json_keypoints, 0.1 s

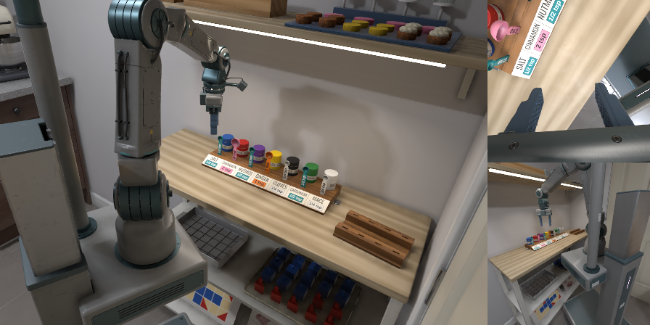R 385 236 1060, 2 0 -100, -54 -84 -1, 60. Base. Camera -134 -684 1544, 50 71 -50, 84 -55 6
{"arm": {"points": [383.2, 235.4, 1180.5, 406.9, 269.6, 1061.0, 363.4, 202.1, 1060.0]}, "base": [0.0, 0.0, 0.000]}

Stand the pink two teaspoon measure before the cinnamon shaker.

{"arm": {"points": [378.7, 235.1, 1183.8, 400.9, 268.8, 1063.9, 358.3, 200.7, 1063.8]}, "base": [0.1, 0.0, 0.000]}
